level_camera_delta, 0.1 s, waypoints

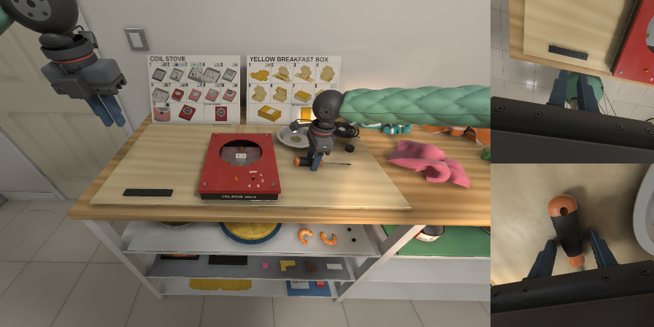R 236 449 521, 0 100 0, 2 0 100, 52. L -291 212 388, 0 99 14, 100 0 -2, 17. Base. Camera 476, 0 66 75, 100 0 0

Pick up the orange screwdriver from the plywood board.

R500500500500500500460 L500500501 B500500500
